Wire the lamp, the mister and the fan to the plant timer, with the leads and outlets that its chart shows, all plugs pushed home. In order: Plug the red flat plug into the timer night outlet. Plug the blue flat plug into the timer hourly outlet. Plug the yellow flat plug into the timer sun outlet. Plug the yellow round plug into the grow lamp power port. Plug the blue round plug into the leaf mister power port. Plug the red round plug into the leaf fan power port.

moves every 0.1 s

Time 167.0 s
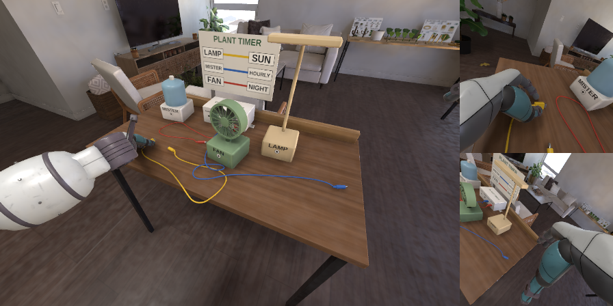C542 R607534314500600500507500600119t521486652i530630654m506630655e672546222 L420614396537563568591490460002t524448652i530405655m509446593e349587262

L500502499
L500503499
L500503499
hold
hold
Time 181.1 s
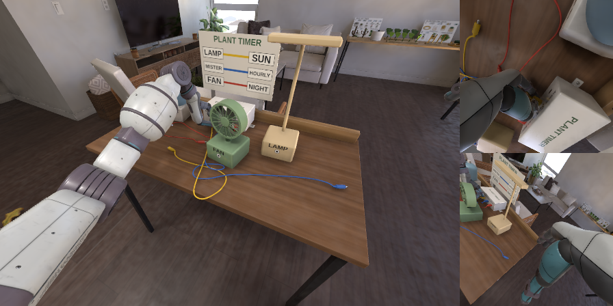C541 R607534314500600500507500600119t521486652i530630654m506630655e672546222 L488603434577542548522412542000t522432644i530409657m509446593e418591318

L504502503
hold
L503502503
hold
L504502503501499499500
L505502503501498499500
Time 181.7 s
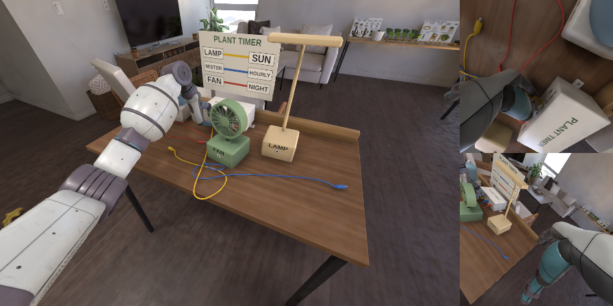C541 R607534314500600500507500600119t521486652i530630654m506630655e672546222 L488603434576542550521412543000t522431644i530409657m509446593e418592317

L505502503501498500500
hold
hold
L501501502
L499500500
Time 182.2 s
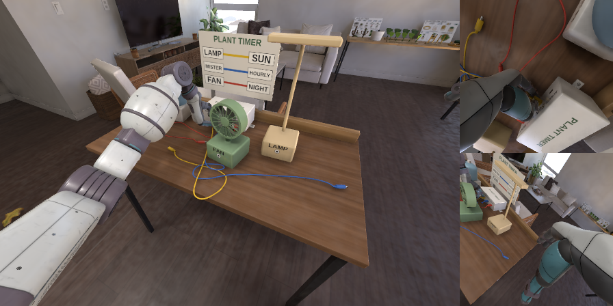C542 R607534314500600500507500600119t521486652i530630654m506630655e672546222 L488603433575542551520412543000t523432644i530409657m509446593e418592317

L499500498
L499500497
L499500498
hold
hold
Lt499510505i500486500
